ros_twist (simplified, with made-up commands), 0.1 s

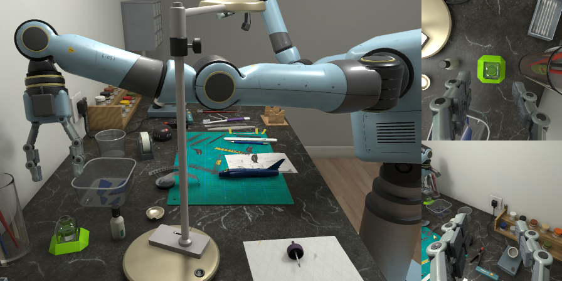R 671 -5 373, 38 90 -23, 92 -38 6, 59. L 493 743 137, -27 21 -94, 65 76 -1, 54. Camera -37 1030 437, 52 -75 -40, -82 -57 0

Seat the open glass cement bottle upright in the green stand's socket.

finished: true
